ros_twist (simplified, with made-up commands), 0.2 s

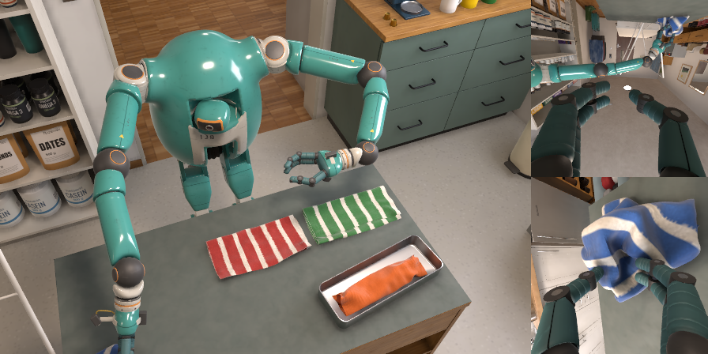R 755 -429 932, 56 -30 -77, -81 2 -59, 44, tips 0 -31 146, 12 30 147, -12 30 146. L 456 127 1097, -1 -100 0, 100 -1 -1, 26, tips 0 22 145, 12 -21 146, -12 -21 146. Base. Camera 1264 -240 2101, -62 22 -76, 34 94 -1

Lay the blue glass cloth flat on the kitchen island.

right_twist: {linear: {x: 0.027, y: -0.011, z: -0.049}, angular: {x: 0.00, y: 0.00, z: 0.00}}
right_gripper: {position: 0.044}
right_thumb: {thumb_x: 0.000, thumb_y: 0.000, thumb_z: 0.000}
right_index: {index_x: 0.000, index_y: 0.000, index_z: 0.000}
right_middle: {middle_x: 0.000, middle_y: 0.000, middle_z: 0.000}
left_twist: {linear: {x: 0.000, y: 0.000, z: 0.000}, angular: {x: 0.00, y: 0.00, z: 0.00}}
left_gripper: {position: 0.026}
left_thumb: {thumb_x: 0.000, thumb_y: 0.000, thumb_z: 0.000}
left_index: {index_x: 0.000, index_y: 0.000, index_z: 0.000}
left_middle: {middle_x: 0.000, middle_y: 0.000, middle_z: 0.000}
cmd_vel: {linear: {x: 0.000, y: 0.000}, angular: {z: 0.00}}
